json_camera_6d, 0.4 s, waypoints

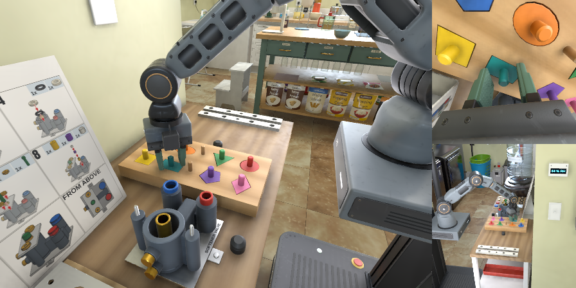R -106 37 541, -2 84 54, 94 -16 29, 39. Base. Camera 380, 2 -84 -54
{"arm": {"position": [-0.106, 0.037, 0.541], "rotation": [-0.328, -0.512, 0.794, 0.944, -0.164, 0.285], "gripper": 0.039}, "base": [0.000, 0.000, 0.000]}

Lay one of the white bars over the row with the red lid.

{"arm": {"position": [-0.095, -0.006, 0.536], "rotation": [-0.395, -0.499, 0.771, 0.919, -0.199, 0.341], "gripper": 0.039}, "base": [0.000, 0.000, 0.000]}
